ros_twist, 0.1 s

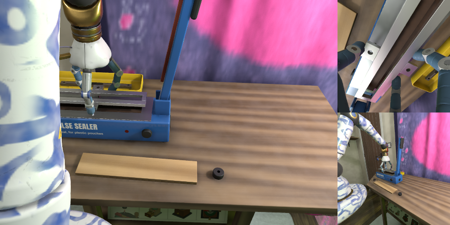R 487 100 105, 0 1 -100, 99 16 0, 75, tips 0 -57 146, 32 24 146, -31 24 146. Base. Camera -34 -162 527, 75 12 -65, 18 -98 3

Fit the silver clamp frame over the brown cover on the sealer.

twist: {linear: {x: 0.002, y: 0.000, z: -0.035}, angular: {x: 0.00, y: 0.00, z: 0.00}}
gripper: {position: 0.061}
thumb: {thumb_x: 0.000, thumb_y: 0.000, thumb_z: 0.000}
index: {index_x: 0.000, index_y: 0.000, index_z: 0.000}
middle: {middle_x: 0.000, middle_y: 0.000, middle_z: 0.000}
cmd_vel: {linear: {x: 0.000, y: 0.000}, angular: {z: 0.00}}
